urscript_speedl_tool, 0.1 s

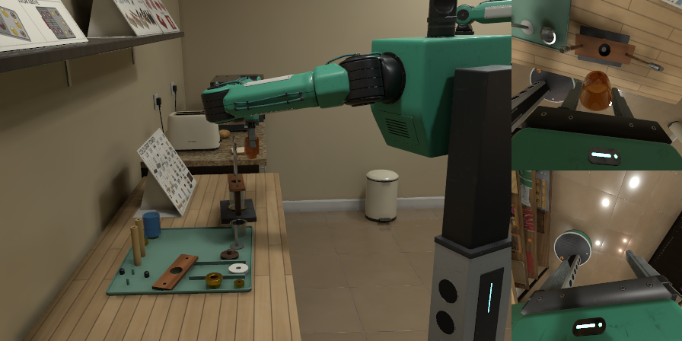R 755 207 1880, 0 100 0, 90 0 44, 110. L -28 425 1791, 0 100 0, -9 0 100, 56. Camera 1555, -1 29 96, 100 3 0

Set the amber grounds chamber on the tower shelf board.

speedl(in_tool([0.001, -0.001, 0.000, 0.00, 0.00, 0.00]), a=5) # right
rq_move(0) # right
speedl(in_tool([0.095, 0.033, 0.118, 0.00, 0.00, 0.00]), a=5) # left
rq_move(145) # left
